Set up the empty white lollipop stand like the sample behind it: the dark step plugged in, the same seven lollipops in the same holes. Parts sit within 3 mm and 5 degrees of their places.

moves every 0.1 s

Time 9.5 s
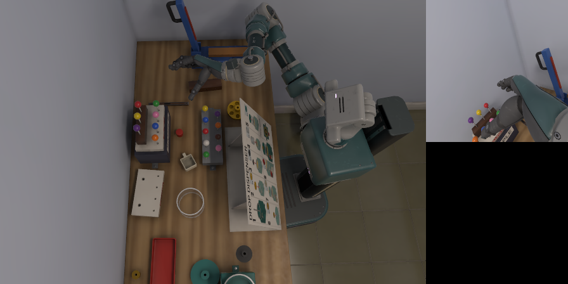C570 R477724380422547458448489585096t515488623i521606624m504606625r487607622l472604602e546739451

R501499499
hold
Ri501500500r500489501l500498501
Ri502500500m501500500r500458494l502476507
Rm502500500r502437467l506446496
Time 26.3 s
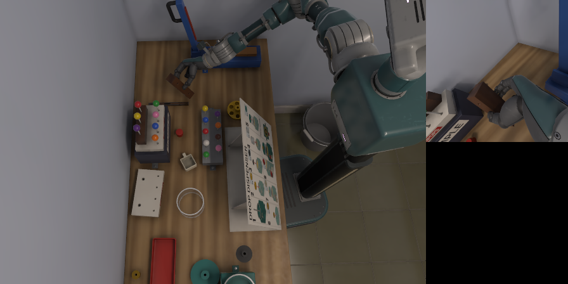C570 R470789416450550429437535569035t515521624i524570625m506571625r490543556l478542551e579719455

R521496496497497518500
R526497496498497518500
R534498497499497518500
R541500496500496518500
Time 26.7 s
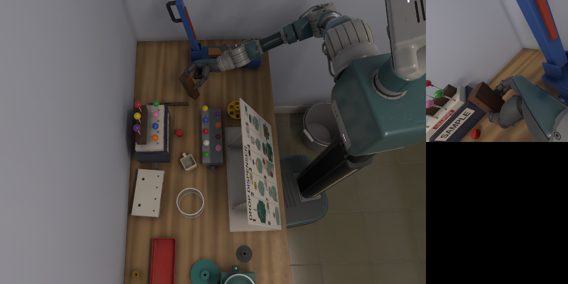C570 R482787415442533425426517565034t515521624i524570625m506571625r490543556l478542551e599733445

R548504496500496516500
R552507496501496514500
R553511497501497511500
R549514497501498508500t503521495e533505476
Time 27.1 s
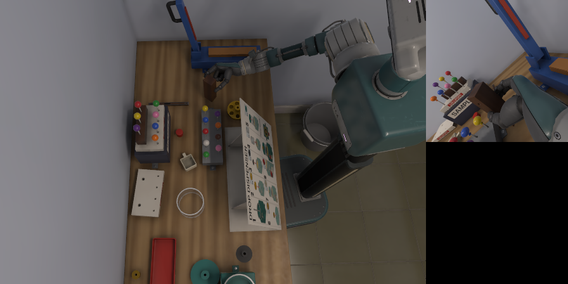C570 R503790414441524423421502561035t515521624i524570625m506571625r490543556l478542551e619738433

R535516497500498504500e520505481
R521517497e507505488
R508514499e498505494
R502512499e495505497
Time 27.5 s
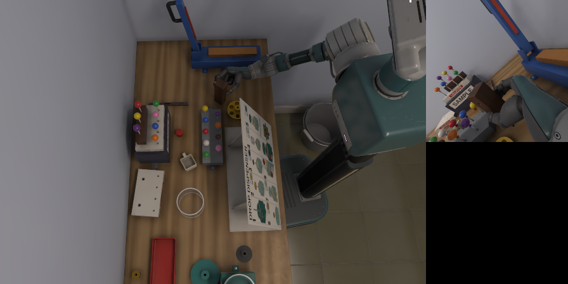C570 R512796414441523422420500560035t516521624i524570625m506570625r490543556l478542551e624740427

R499506499e495504499
R500503499500500500500e497501501
hold
hold
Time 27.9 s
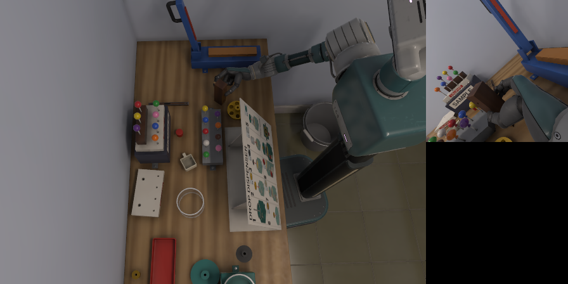C570 R511797414441522422420500560035t517520624i524570625m507570625r490543556l478542551e623741427

R500503499t501516497i499492499m499493498
R500504499t500506499i499497499m500498499
Rt500499500i500501500m500501500
Rt499499500i500501500m500501500
Rt499498500i500502500m500502500
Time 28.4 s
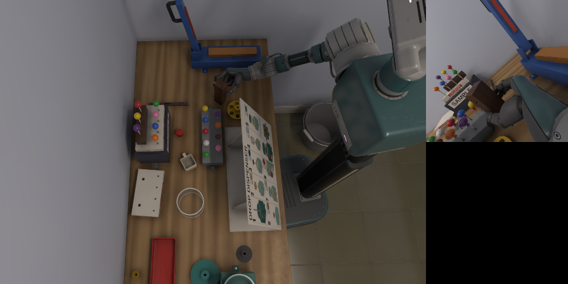C570 R511798414441522422420500560038t518518625i524572625m507572625r490543556l478542551e623741426

R501499500t499498500i500502500m500502500
R506497507t499495500i500506500m500506500r500499501l500499501
R511495514501500500500t499490500i500511500m500511500r500499502l500500503
R514494517504501500500t498490500i500512500m500512500r500498506l500499503
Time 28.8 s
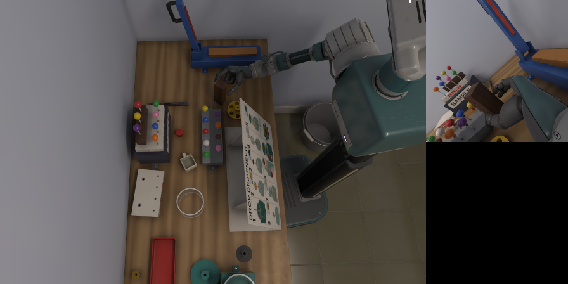C570 R514797417441523422420500560051t517513625i524579625m507579625r490542557l478541552e625740428

R512493514508502499500r500499504l501498506
R509493507513504498500i499504500r500499506
R506492502517505497500r500499505l500500503
R505492499519505497500r500499503l500500502
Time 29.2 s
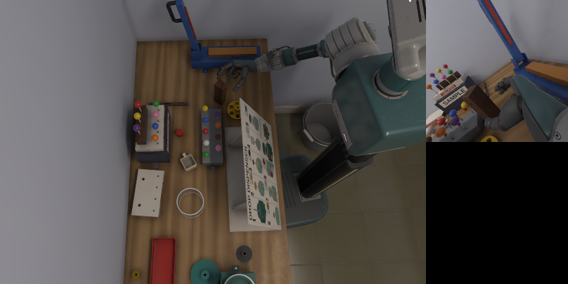C570 R517795421439534428423493563065t515506625i524587625m507586625r490541563l479539558e632736427

R504491498520504497500r500500502
R503491497520504497500
R503490497519504496500
R504490497519503495500
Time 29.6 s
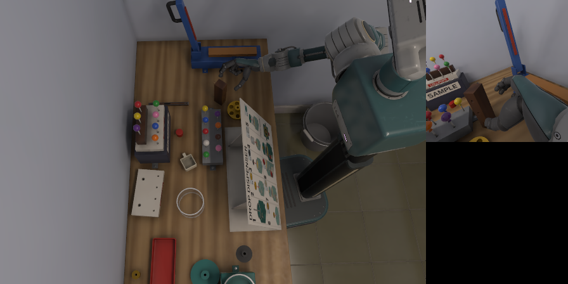C570 R519792421437557447426478563066t515506625i523587625m507587625r490540566l478539559e639734422

R504490496519502495500
R503490496519502495500
R503490496520502495500
R503490495520502495500
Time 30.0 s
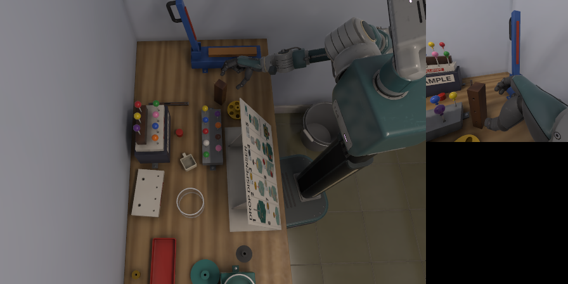C570 R521788421441574467426466558066t515506625i523587625m507587625r490540566l478539559e643732419

R503490494519502494500
R503490494519501493500e502494505
R503491495519500493500e500494509
R502491495519500493500e498496509
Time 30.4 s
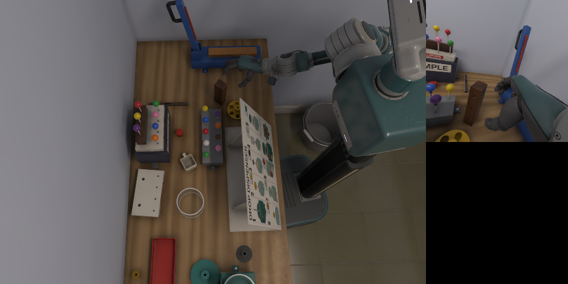C570 R523785420448585490423459549066t515506625i523587625m507587625r490540566l478539559e645730419

R502491494519500493500e497497509
R503490493519499492500e495497510
R503491493518498492500e493498511
R502492493518498492500e492500511
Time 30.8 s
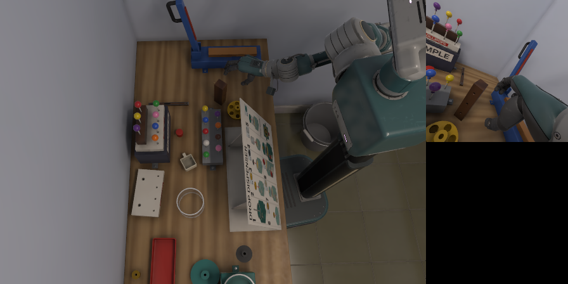C570 R524781419458590513418456536066t515506625i523587625m507587625r490540566l478539559e643729423

R502493493518497492500
R502493493518497491500
R502493493518496491500
R502493493518495491500
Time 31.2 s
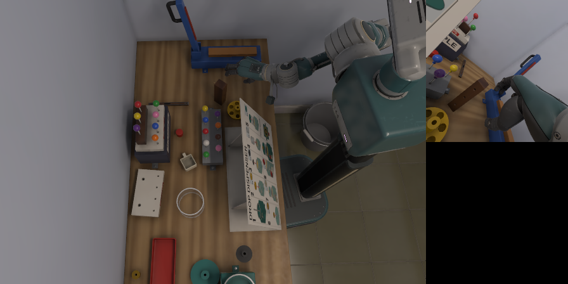C570 R526778417467588534411459522066t515506625i523587625m507587625r490540566l478539559e639730426

R502494493518495491500
R501494493517494491500
R502495492516493491500e486502511
R502496492516492491500e486500512
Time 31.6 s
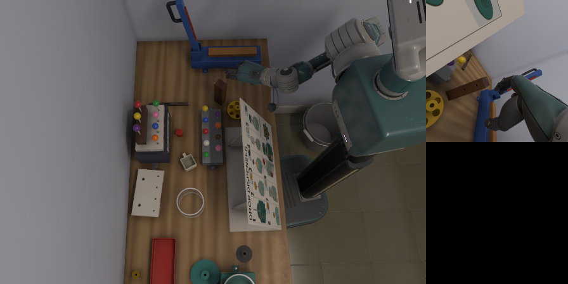C570 R527775416475581552406467505066t515506625i523587625m507587625r490540566l478539559e634732430

R502497492516491492500e488500511
R502498492516490492500e489499510
R502500491515489493500e490498511
R502501491515488493500e490495512
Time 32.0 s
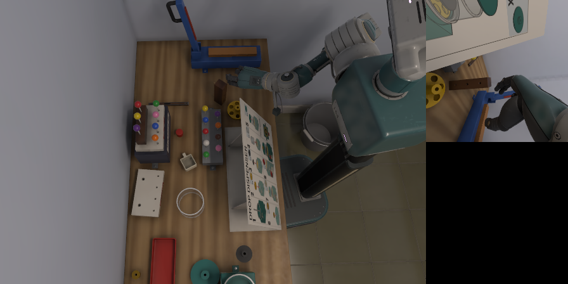C570 R528774414475572565403478488066t515506625i523587625m507587625r490540566l478539559e629732433

R501502491514487494500
R501503492514486495500
R500506491513485496500
R500508491512484498500
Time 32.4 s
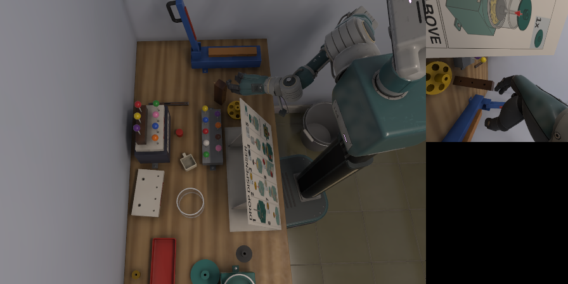C570 R528775410466559573407492463066t515506625i523587625m507587625r490540566l478539559e626729438

R499510491511484499500
R499512492510483500500
R498515492509483502500
R496518492508483503500
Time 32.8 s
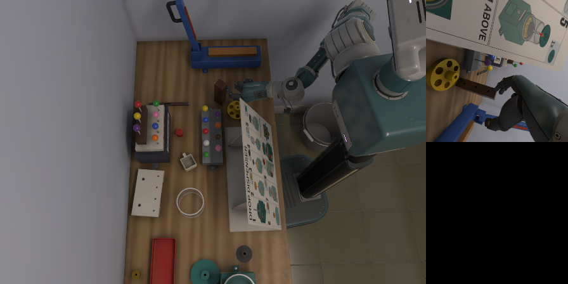C570 R527779407448548571419498442066t515506625i523587625m507587625r490540566l478539559e624725443

R494522491508483504500e488497509
R490527492507483506500
R488530494506484506500
R487526498503489504500
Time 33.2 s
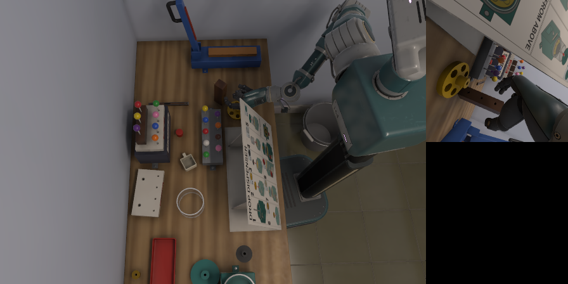C570 R522790404430536561435500424066t515506625i523587625m507587625r490540566l478539559e619727444

R487518502502494503500
R492509502501497501500
R497503500
hold
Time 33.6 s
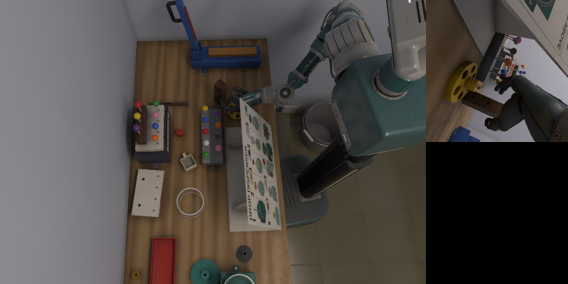C570 R519795404425534557439500421066t515506625i523587625m507587625r490540566l478539559e616728444

hold
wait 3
R499501499
hold
hold
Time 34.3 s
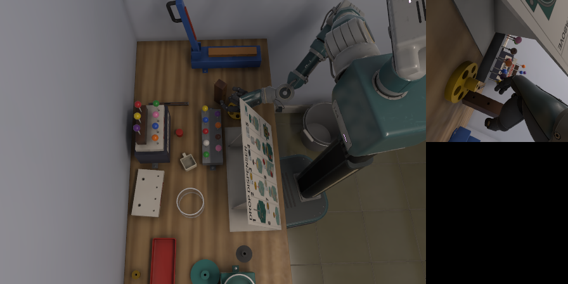C570 R519795405425534557439500421066t515506625i523587625m507587625r490540566l478539559e615729444

hold
R493503504500499500500t500504500i500495500m500495500
R487506509499499500500
R485507510t500504500i500495500m500495500
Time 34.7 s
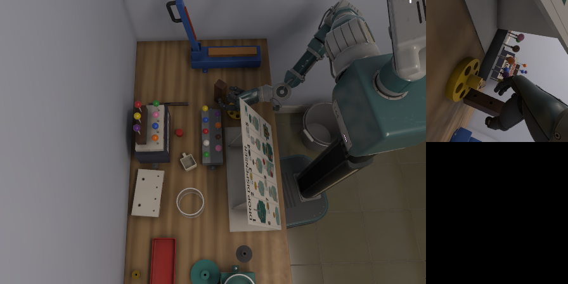C570 R515796407425534556440499420058t515509625i523582625m507582625r490540566l478539559e614729445

R487506508500499500500t500504500i500495500m500495500
R491504505t500504500i500495500m500495500
R495502503t500504500i500495500m500495500
Rt500504500i500495500m500495500
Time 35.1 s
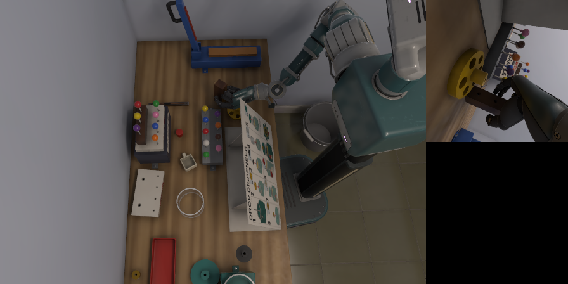C570 R512798409424534556440499420047t515514625i523576625m507576625r490540566l478539559e611729445

R500500500t500504500i500495500m500495500
Rt500504500i500495500m500495500
R500500499t500504500i500495500m500495500
Rt500505500i500495500m500495500
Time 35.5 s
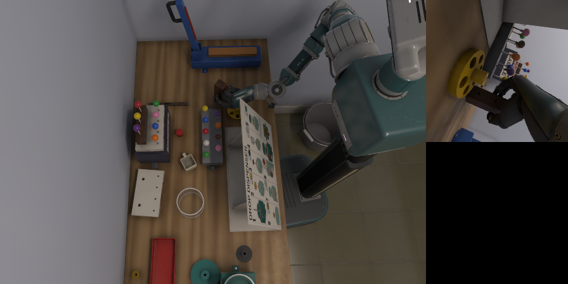C570 R512798409424534556440499420036t515519625i523570626m507570625r490540566l478539559e611729445

Rt500505500i500495500m500495500
Rt500505500i500495500m500495500
Rt500505500i500494500m500495500
Rt500505499i500498499m500499499
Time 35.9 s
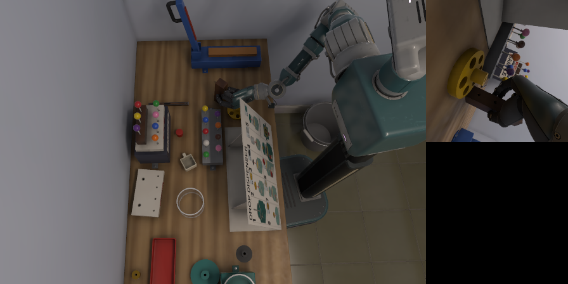C570 R512798409424534556441499420029t515521625i524565626m507565626r490540566l478539559e611729445

Rt500513497i499495498m499496498r500500498l500500499
Rt501520494i499492497m499492496r500500497l501500497
Rt502520494i499490497m499491496r500500497
Rt502520495i499489497m500489496r500500497l501501497
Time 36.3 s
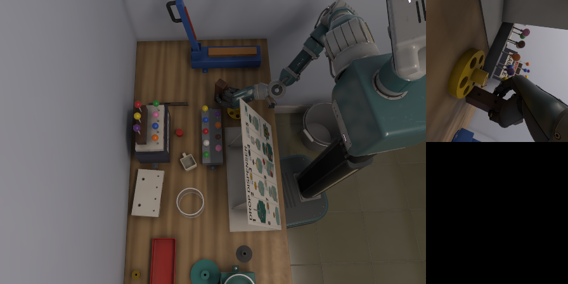C570 R512798409424534556440500420027t515524624i524566625m506566625r490540563l479539556e611729445

R500498499r500500497
R500493499499500500500r500500497l500500498
R499486498496499501500m499490497r500500497l500500498
R498478496491497502500
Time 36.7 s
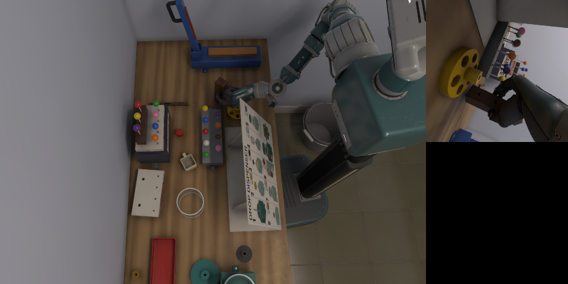C570 R512796409424535555441497419027t516524624i524565625m507565625r490540560l479540554e611728447

R495472494487495503500r500501497l500501498
R493466490484494503500
R490462486483494503500
R488459483483493503500r499501499l500501499
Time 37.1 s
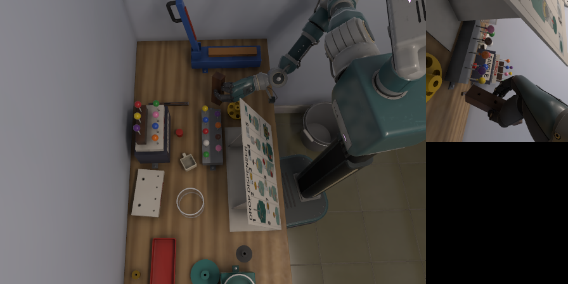C570 R508781404418543538449475418027t516523624i524565625m506565625r490541557l479541552e608719453

R486457481483493503500e481475517
R485456480482493502500
R484456478482493501500r500502499
R482456476482492501500
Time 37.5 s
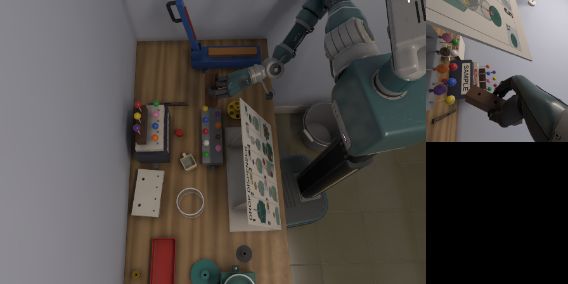C570 R502763395414548518458453422027t516523624i524565625m506565625r490543556l478542551e600709459

R481457474482492500500
R479457473483492499500e478488506
R478458472483492498500e478492504
R477459470483491498500e478498501
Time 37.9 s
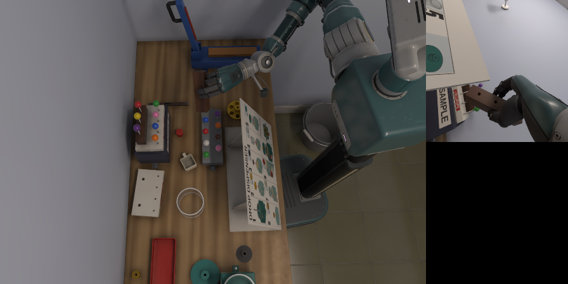C570 R493746384415552495465436432027t516523624i524565625m506565625r490543556l478542551e591705462

R476461468483491497500e478507497
R474463466483491496500e475513494
R472466464484491494500e471518491
R470469462484491492500e467523486
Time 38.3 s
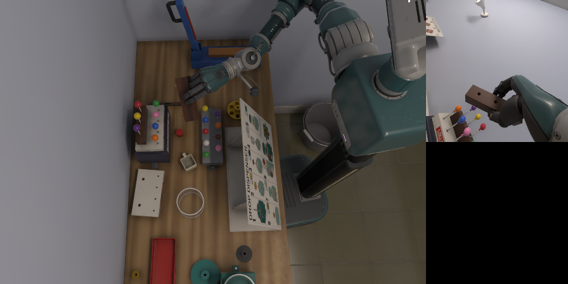C570 R482732369421554472468424444027t516523624i524565625m506565625r490543556l478542551e581709460

R469472460485491491500e462524483
R469478460487492491500e457518481
R470484460488493490500e455512480
R470492459490494487500e452507477
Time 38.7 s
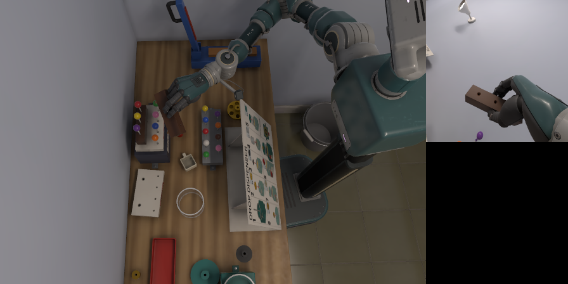C570 R469724353433557453462419456027t516523624i524565625m506565625r490543556l478542551e563716452

R468499457491495485500e449502475
R467508457492497483500e448495473
R468515458494499482500e451493470
R471524461496501481500e457493469
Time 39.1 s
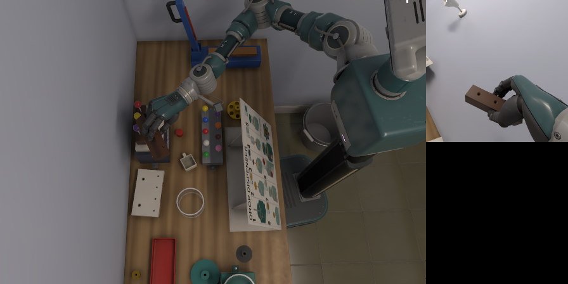C570 R456728335450566444445426462027t516523624i524565625m506565625r490543556l478542551e542715441

R474530465498503481500e462495468
R477536469499505481500
R479540472501506481500
R481543475502507482500
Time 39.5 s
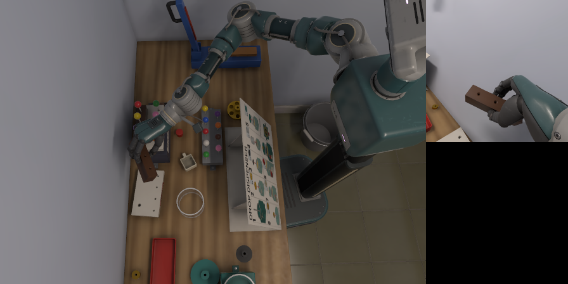C570 R446744323466577446424444467027t516523624i524565625m506565625r490543556l478542551e528714428

R483543477502508482500
R486545480502510483500
R488545482503511484500e485507464
R490547485504512485500e487507463
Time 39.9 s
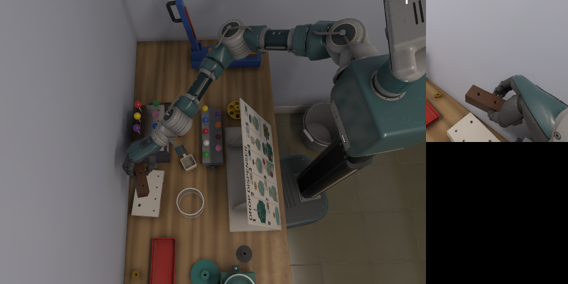C570 R441763315479585452409465477027t516523624i524565625m506565625r490543556l478542551e521716413

R490545487504512485500e489508462
R492546489504512485500e493510461
R494544490504513486500e495510460
R496541492505513488500e497509460
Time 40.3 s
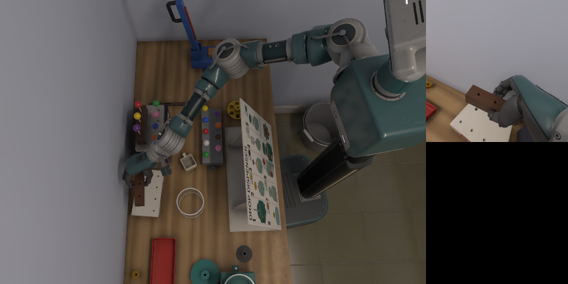C570 R438780312489590459402484490027t516523624i524565625m506565625r490543556l478542551e517720398

R497538494505513488500e498508460
R498531496504512490500e499506464
R499522497504510493500
R500512499503506496500
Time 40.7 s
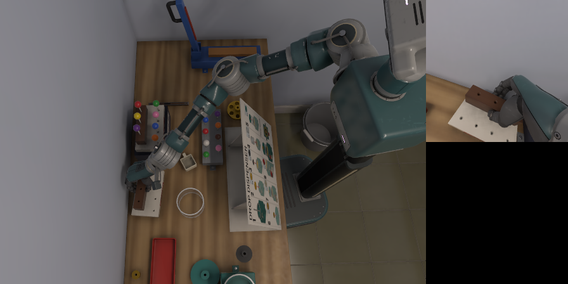C570 R436795310497594466400499507027t516523624i524565625m506565625r490543556l478542551e517723384

Rt500521494m500490495
hold
hold
hold
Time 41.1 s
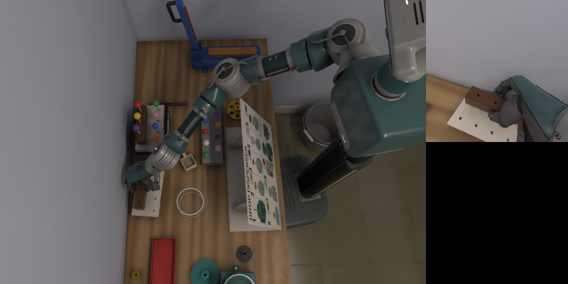C570 R436795310497594466400500508026t514523624i524565625m507565625r490543556l478542551e517723382

hold
hold
Rt503521494m499490496
hold
R503499499
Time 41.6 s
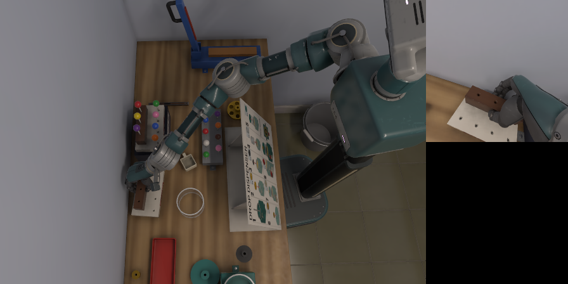C570 R436795310497594466400500508026t515524624i524565625m507565625r490543556l478542551e517723382

hold
hold
hold
R497500501
R494501502500499501500
